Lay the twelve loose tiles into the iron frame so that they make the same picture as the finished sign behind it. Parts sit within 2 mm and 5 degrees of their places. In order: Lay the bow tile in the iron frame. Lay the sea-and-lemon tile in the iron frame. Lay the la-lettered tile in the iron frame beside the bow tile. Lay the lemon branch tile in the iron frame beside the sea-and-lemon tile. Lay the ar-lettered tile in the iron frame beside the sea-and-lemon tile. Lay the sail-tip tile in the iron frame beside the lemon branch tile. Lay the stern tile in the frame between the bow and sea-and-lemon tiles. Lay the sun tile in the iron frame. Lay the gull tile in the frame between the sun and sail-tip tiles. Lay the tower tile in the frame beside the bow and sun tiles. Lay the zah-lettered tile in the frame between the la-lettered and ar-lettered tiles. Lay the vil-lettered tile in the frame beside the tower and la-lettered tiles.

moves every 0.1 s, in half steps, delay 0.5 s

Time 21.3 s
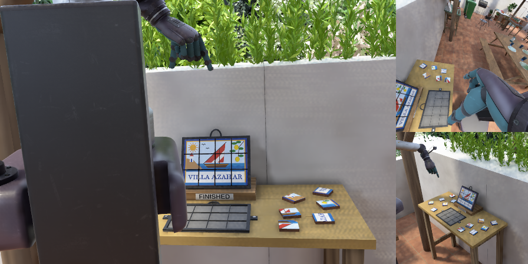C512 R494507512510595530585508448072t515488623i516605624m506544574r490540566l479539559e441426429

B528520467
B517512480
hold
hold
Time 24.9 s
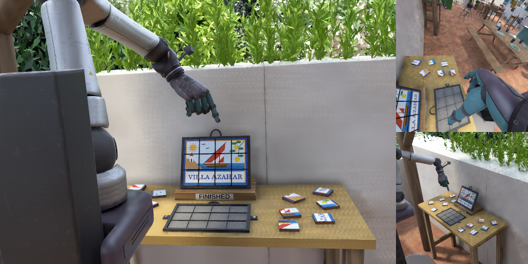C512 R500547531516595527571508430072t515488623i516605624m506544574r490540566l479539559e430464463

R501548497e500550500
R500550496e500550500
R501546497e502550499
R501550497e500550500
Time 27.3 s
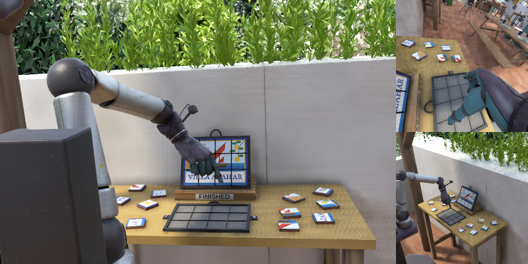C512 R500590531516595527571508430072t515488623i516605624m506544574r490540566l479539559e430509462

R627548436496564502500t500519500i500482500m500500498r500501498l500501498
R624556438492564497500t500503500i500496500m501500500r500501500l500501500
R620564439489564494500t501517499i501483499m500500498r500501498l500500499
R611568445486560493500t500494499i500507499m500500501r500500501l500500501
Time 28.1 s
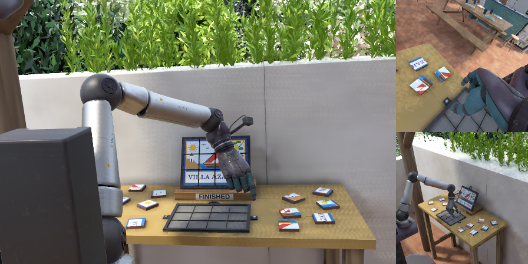C512 R536602513528595512517508402035t515512625i516580626m506544573r490541565l479540559e443523490

hold
hold
hold
hold
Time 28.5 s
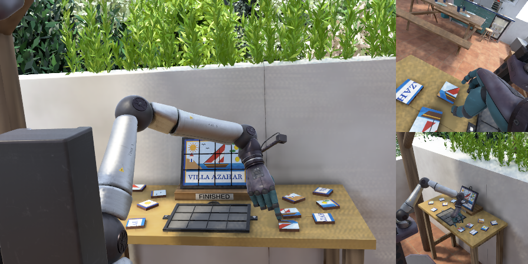C512 R551613505533594495488499401044t515507624i515587626m506544574r490540566l478539560e457538503

hold
R498498501
hold
R498498501
hold
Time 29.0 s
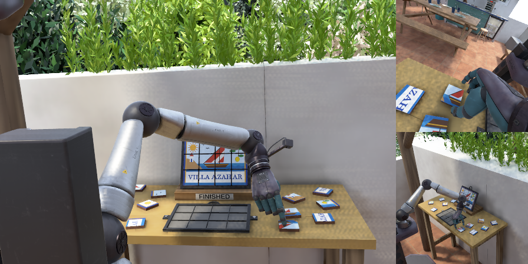C512 R553614504533594493486498401044t515507624i515587626m506544574r490540566l478539560e459540504

hold
R499510498
R497520499
R497526499500498500500
R497522499
R499516498
R499512498
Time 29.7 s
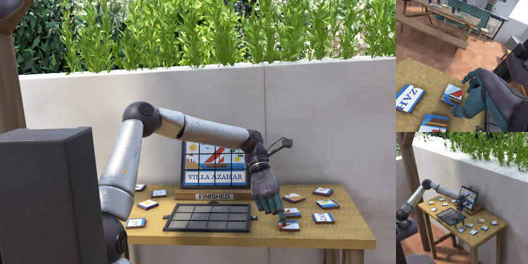C512 R552614505533594493486498401044t515507624i515587626m506544574r490540566l478539560e459540504

R499510498
R499510498
hold
hold
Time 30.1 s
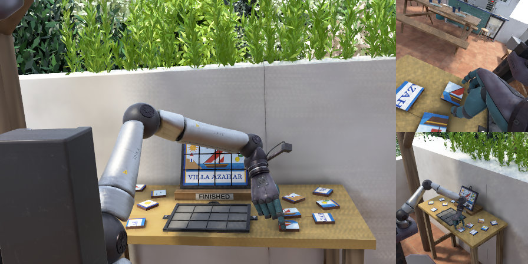C512 R552618505533594494487498401044t515507624i515587626m506544574r490540566l478539560e459542505

R501504497500500500500t499507501i500495500
R501502497t499513501i500489500
Rt500513500i500489500
Rt500510500i500489500
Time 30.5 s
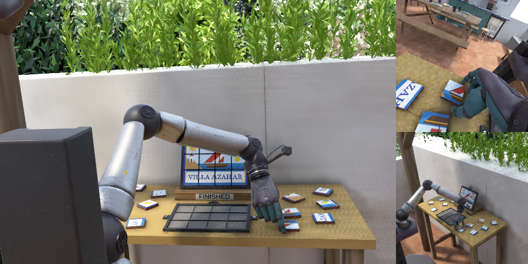C512 R552620505533594494487498401044t515506624i515587626m506544574r490540566l478539560e459542506

Rt499497499i500499499
Rt499505499i501492498m500500499r500500499l501501499
Rt500514498i502484497m500500497r500500497l501500497
R500500500t500522497i502480496
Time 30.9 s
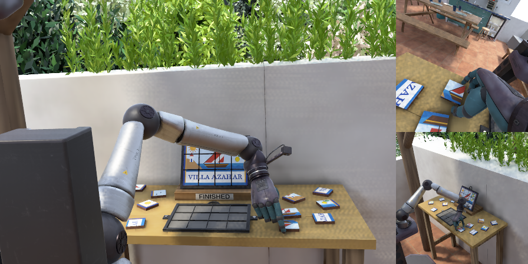C512 R552620505534594495487499401037t516510625i515580626m506544574r490540566l478539560e459542505

R499490498m500500497r500500497l501500497
R497476499498498501500t500525496i502479496m500500497r500500497l501501497
R492462501498486501500t501524496m500500497
R483454505496472502500m500500497r500500497l500500498
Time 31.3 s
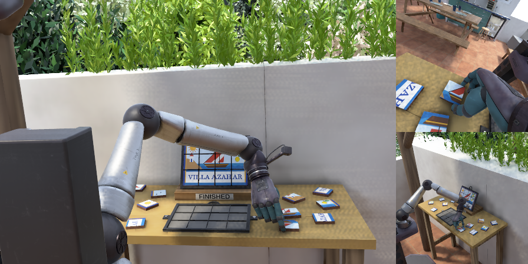C512 R552620505534594494487499401034t516511624i515576625m506544574r490540566l479539559e459542505

R469458509495450504500m500500497r500500497l500500498
R460468512491434504500e431436453
R452476516491424504500i503477495m500500497r500501497l500501498
R451480518490422502500
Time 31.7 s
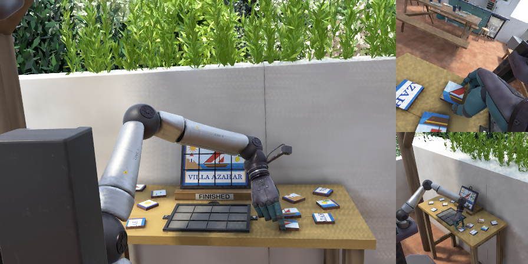C512 R552618505533594494488498401032t515513624i515576625m506544569r490540562l479540555e458540505

R453482517490422502500
R453484517489422500500t503523497m500501498r500501499l500501499
R452486516489422500500
R452488516488422498500
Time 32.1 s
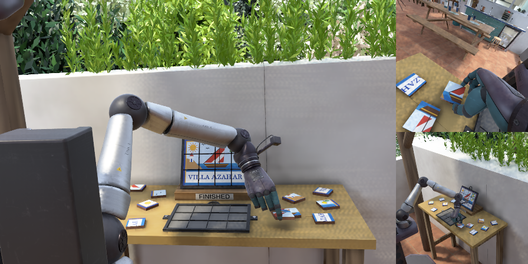C512 R547611507532595501519494402032t515513624i515576625m506544566r490540559l479540553e446530497

R453490517488422498500t502523496r499501499
R453492517488422498500
R455494517491422499500
R455496517491422499500
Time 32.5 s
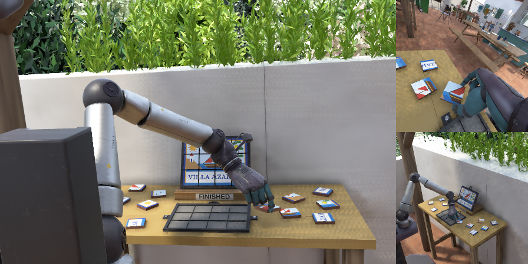C512 R538608511528595510563489423032t515513624i515576625m506544563r490541557l478541551e436519484

R456498518491422499500
R456498518491422499500
R455500517492422501500
R459502515493424503500
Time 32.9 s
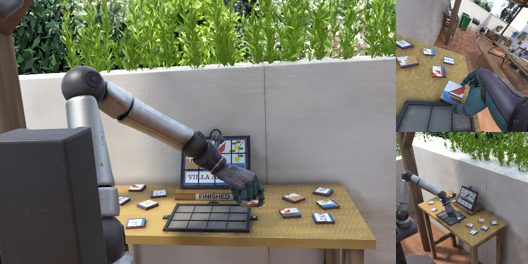C512 R529607514523596515592484463033t516513625i515576625m506545563r490542556l478541551e432512469

R468502511496442502500
R482500508498462501500
R487500505498476501500
R491500504499480503500
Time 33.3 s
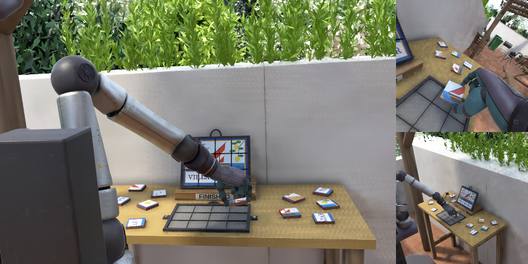C512 R521606518514597518598483511033t516513625i515576625m506545563r490542556l478541551e435507454

R489500505499480503500
R488500503501480502500
R488502503498480501500
R490500502500480500500
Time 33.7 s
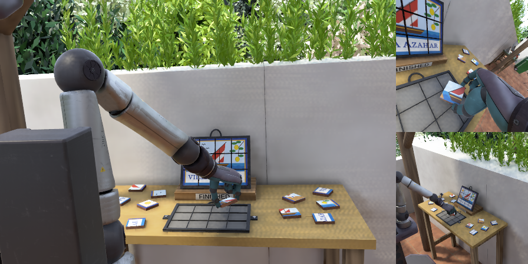C512 R515607520507598519589485544033t516513625i515576625m506545563r490542556l478541551e441505446

R491502504498482501500
R490502502499482503500
R489502505499482503500
R489500505501482502500
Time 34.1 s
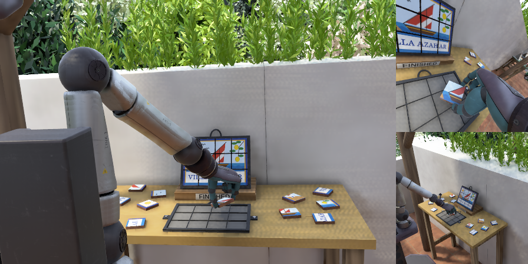C512 R513607521503598519583487555033t516513625i515576625m506545563r490542556l478541551e445505443

R489500505501480502500
R489500505501480502500
R491500504499482503500e513502495
R489500505499482503500e511502500
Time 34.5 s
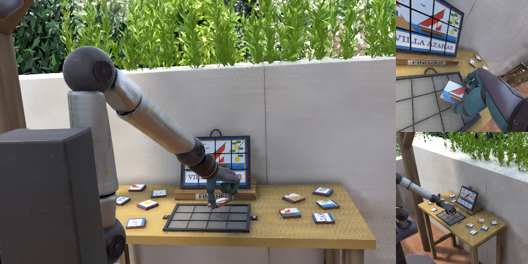C512 R511608522501598518576488564033t516513625i515576625m506545563r490542556l478541551e448505441

R487502505499478503500e515502500
R478506509500460506500e535504496
R471510514501442508500
R466512518503430512500
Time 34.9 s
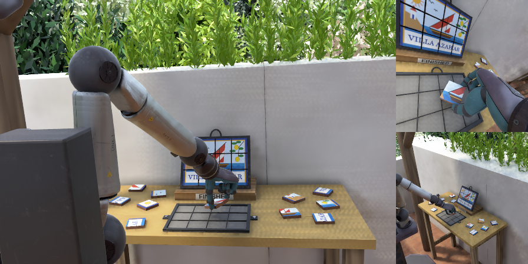C512 R509608523498598518568488572033t516513625i515576625m506545563r490542556l478541551e451505439

R466512518505432513500
R471512514505446511500
R480510508504460509500
R488506503
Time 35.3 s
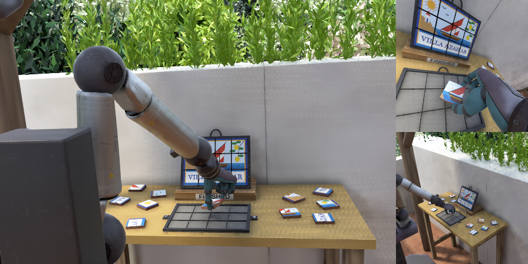C512 R506609524492598516555491583033t516513625i515576625m506545563r490542556l478541551e456505438

hold
R497498499500498500500
hold
hold
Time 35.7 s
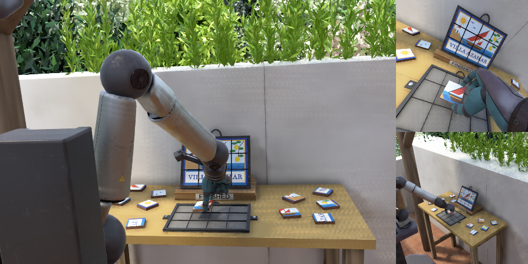C512 R500611527479597513520491598033t516513625i515576625m506545563r490542556l478541551e469508439

R502512499500498500500
R503524501
R503528501
R500520500
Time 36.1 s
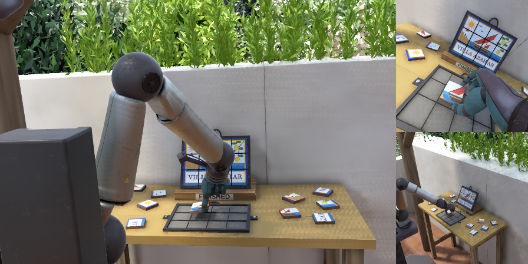C512 R499612527477597512514491599033t516513625i515576625m506545563r490542556l478541551e470509439

R499512498t503523496i502478495r500501500
R498506496499500498500
R496502495497500499500
R493502494496500502500
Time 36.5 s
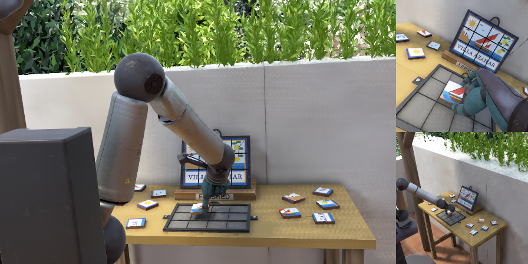C512 R499614528477597512513491599033t516513625i515576625m506545563r490542556l478541551e474510440

R494504496494500507500
R497506497493500514500
R499508498492500516500
R497508499495500513500t501517498i502483497
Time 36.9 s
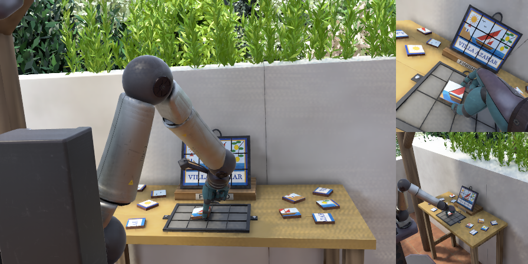C512 R499617527477597511513492599033t517513625i515576625m506545563r490543556l478541551e475511440

R499506498498500510500t501506500i501494500
R499504498499500509500t501499500i500501500
R499502498t501497500i500503500
Rt501495500i500504500
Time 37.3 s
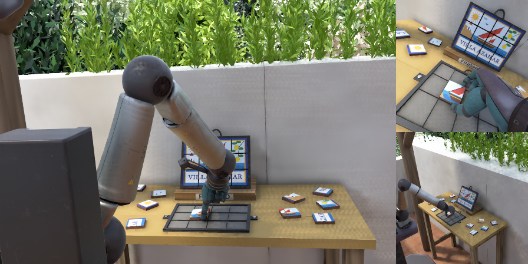C512 R498618527472596508513496599032t517513625i515576625m506545563r490543556l478541551e476511441

Rt500492500i501509500m500499505r500499502l500500503
Rt499496500m500498507r500498506l500499503
Rt498499500i500504500m500499509r500499504l501498506
R499496498m500500506l500499504
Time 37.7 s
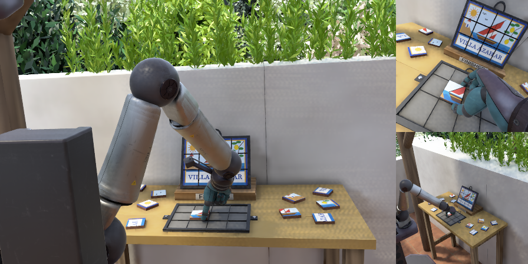C512 R498619527466594506513499599035t516512625i515578626m506545563r490543556l478541551e479513442

R499486498m500501504r500498503l500500503
R502474499501502497500t500501500r500498504l500500502
R522460500502510490500
R546454500503520481500m500500501
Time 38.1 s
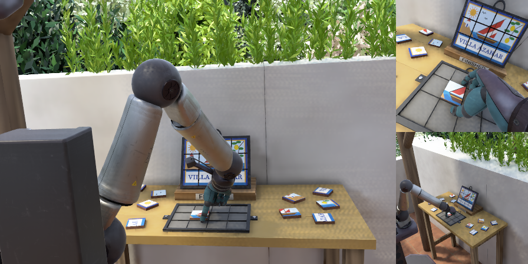C512 R498619527465594506513499599044t516506625i515587626m506543568r490541560l478541554e479513442

R581456503505536470500r500501501l501500501
R608466505507546460500r500501501
R626474506509554459500r500501501
R632482505511556463500l500499501
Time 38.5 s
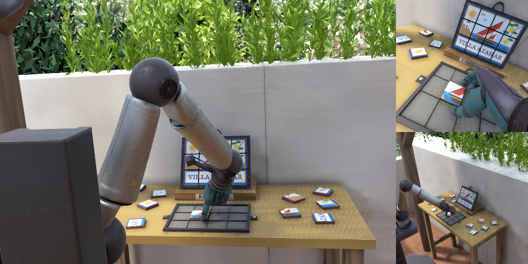C512 R499616527466594506514498599043t515507625i515586626m506544573r490539564l478540558e476511442

R637486506511558469500
R639492505512558478500
R639498507514556486500
R641502506515554494500
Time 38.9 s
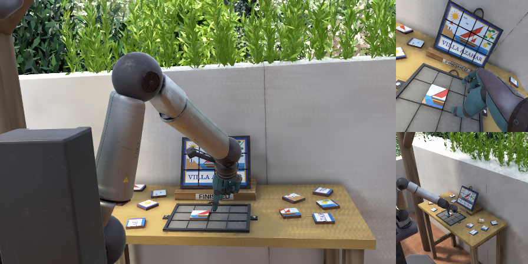C512 R514609528487598515534491593043t515507625i515586626m506544574r490540565l479540559e469509440

R635506507516552502500
R630510506517548510500
R620512506515542515500
R609512507514538518500e501540623
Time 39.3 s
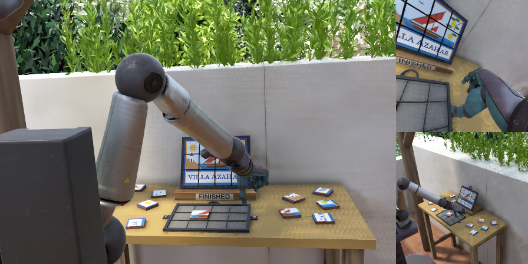C512 R540607530510597522562477575043t515507625i515586626m506544574r490540566l478539560e475511443

R599510509513534521500e504550618
R602514505513534527500e520566611
R610518504514534533500e539586605
R599520504514530533500e550588583
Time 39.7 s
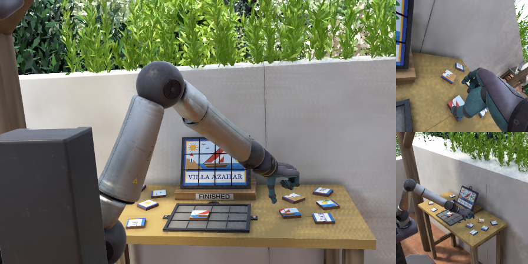C512 R564608531515595527582473550043t515507625i515586626m506544574r490540566l478539560e481516457

R577518503510524528500e550576553
R546512500508516518500e535548527
R521504498504508509500
hold
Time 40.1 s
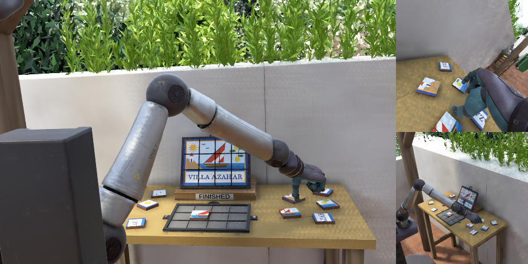C512 R583611532507594533594483529043t515507625i515586626m506544574r490540566l478539560e484527478

hold
hold
R497508499
R497518499500502500500
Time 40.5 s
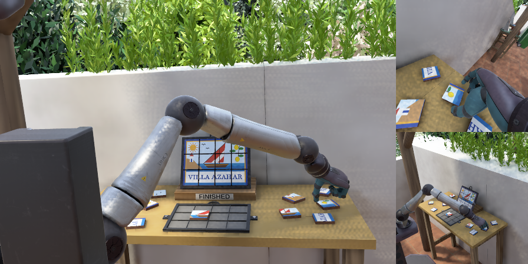C512 R596614533496592538599498515043t515507625i515586626m506544574r490540566l478539560e491537484

R497526497
R497524499
R497518499
R499512498t500505500i500496500
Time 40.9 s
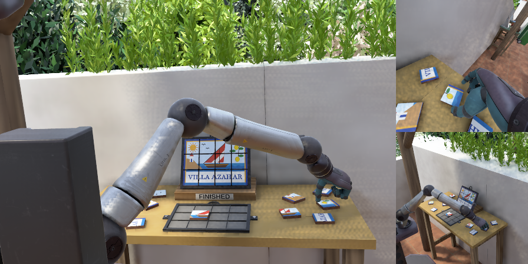C512 R596614533496592538599498515043t515507625i515586626m506544574r490540566l478539560e491538485

R497508499t500511500i500490500
R497506499i500490500
Rt499510500i500489500
Rt499501499i500496499
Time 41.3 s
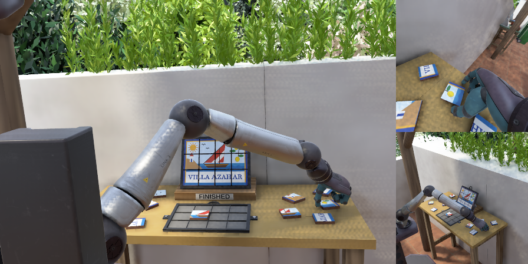C512 R596619533496592538599499514043t515507625i515586626m506544574r490540566l478539560e492539485

Rt500510499i502489498m500500498r500500498l501501498
Rt500518497i502481496m500500497r500500497l501500497
Rt500522497i502480496m500500497
R497500499t500524496i502478496m500500497r500500497l501500497
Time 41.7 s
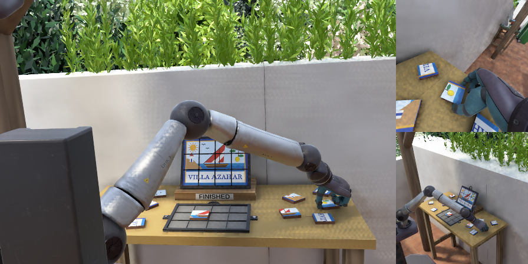C512 R596620533496592538599499514033t516513625i515578626m506544574r490540566l478539560e492539485

R499490498m500500497r500500497
R495476498499502498500m500500497l501500498
R479454496496504491500i503478495m500500497r500500497l500500498
R453440491494508485500
R418438486489512479500t502523496m500500497r500501497l500500498
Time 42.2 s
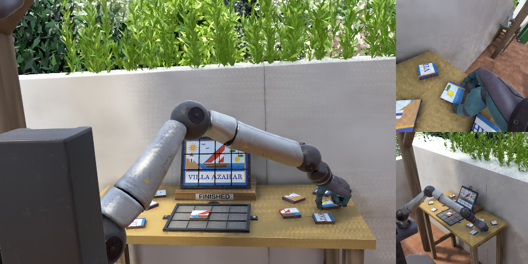C512 R596620533496592538599499514032t516513624i515576625m506544571r490540563l479539557e492539485

R393446482486516476500
R377458480486518476500t503524496m500500497r500501498l500501498
R371464476488518481500
R370474474492518490500
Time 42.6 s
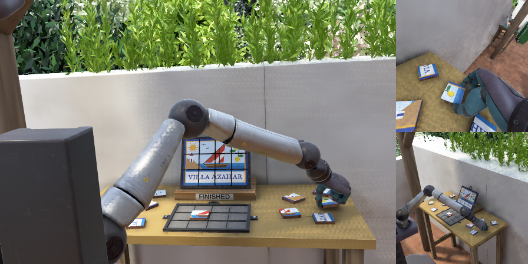C512 R594616533499593537599496512032t514514624i515577626m506544567r490540560l479539554e486535486

R372480473495516498500m500501499r499501499l500501499
R372492473498516505500e356512514
R374500473498514512500e368514505
R374510474501514517500r500502499l500501500
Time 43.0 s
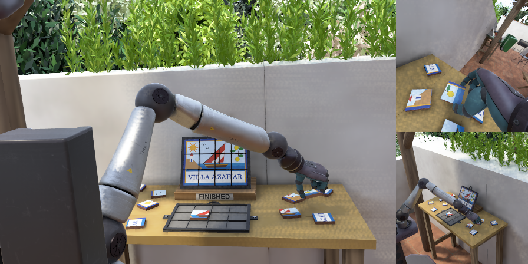C512 R576607530515594529598483504032t515513624i516576626m506544564r490541557l479540552e460526490

R377516475503512523500
R383524475503510527500
R397528476503508527500
R421528481501508523500
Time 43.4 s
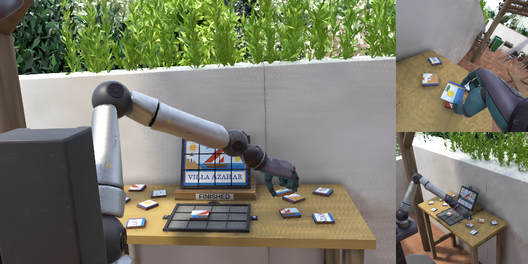C512 R553604525519595525598482494032t515513624i516576626m506545563r490542556l478541551e435526492

R444524486501506517500
R469514493500502511500
R487506495
hold
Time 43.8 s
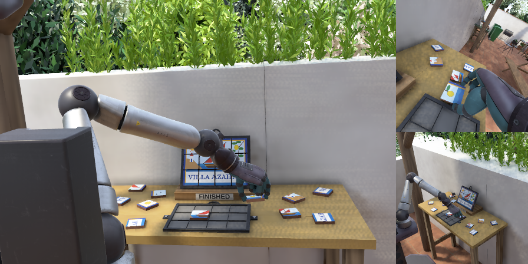C512 R531607521508596525599495487032t515513624i516576626m506545563r490543556l478542551e419525487

hold
hold
Rt503524496i501478495
hold
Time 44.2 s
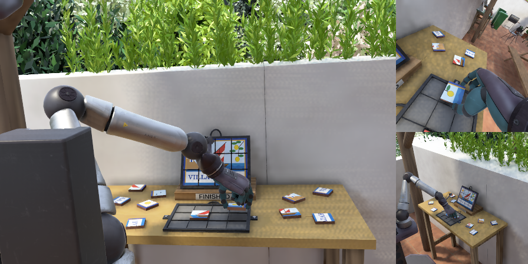C512 R521611519500597526599504484032t515513624i516576626m506545563r490543556l478542551e416525485

hold
R504500498
hold
hold
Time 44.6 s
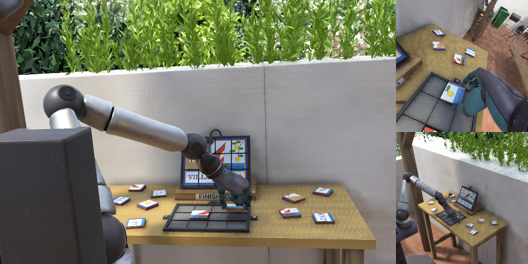C512 R521611519499597526599505485032t516513624i515576625m506545563r490543556l478542551e416525485

hold
hold
R501512497500496500500
R503522497498490501500t500524495
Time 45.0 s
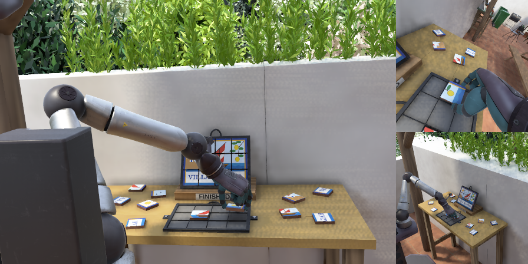C512 R522612519499597526599505485032t517513625i514576625m506545563r490543556l478542551e416525485

R503526497
R501520497
R500512500t500523496i504478495
R500506500
R504502500
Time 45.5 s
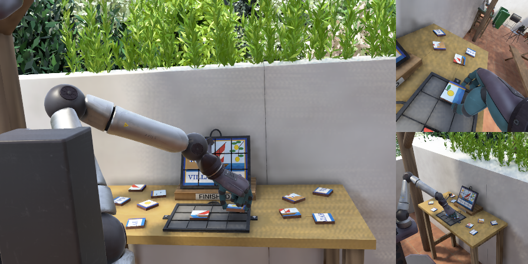C512 R522613519498597525599505487032t517513625i514576625m506545563r490543556l478542551e418524485

R507502501501500497500
R507504501503498492500
R503506503506498489500
R500504500506498489500
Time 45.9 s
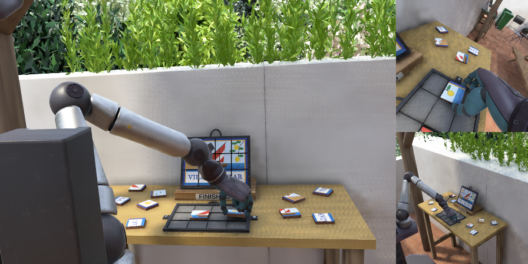C512 R522616519498597525599505489032t516514624i515576625m506545563r490543556l478542551e420524485

R500502500505498491500t500517498i502483497
R500502500507500495500t501506500i501495500
R499502498507500497500t500499500i500501500
R499502498506500500500t500497500i500504500
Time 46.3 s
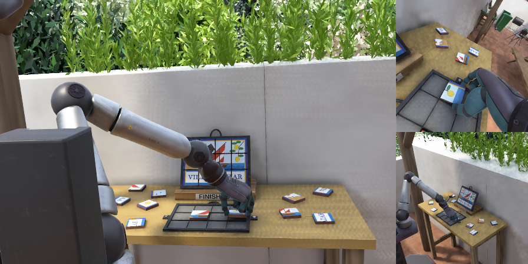C512 R523617519501596526599502490032t515513624i515576625m506545563r490543556l478542551e421523485

R501502497t501496500i501505500
Rt501493500i501509500m500499505r500498504l501498503
Rt500496500i500507500m500498507l500499503
Rt500499500i500504500m500498508r500498507l500499504
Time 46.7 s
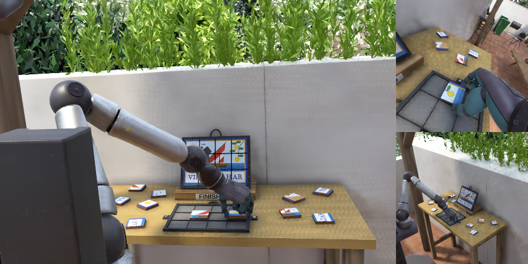C512 R523617519505595530599498490034t515512625i515577626m506545563r490543556l478542551e421522483

R499496498m500500506r500500504l500499502
R499486498t500501500m500501504r500500502l501498504
R497474499500498500500r500500502
R480462508498492494500r500500502l501500504
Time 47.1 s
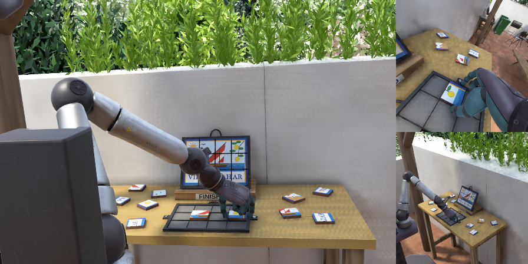C512 R523618519505595531599498490044t516506625i515586626m506544567r490542559l478541553e422521482

R456458520497486488500m500500501r500500502l501500502
R420464538495474483500r500500502l500500501
R395472550494466481500
R380482556494460481500r500499501
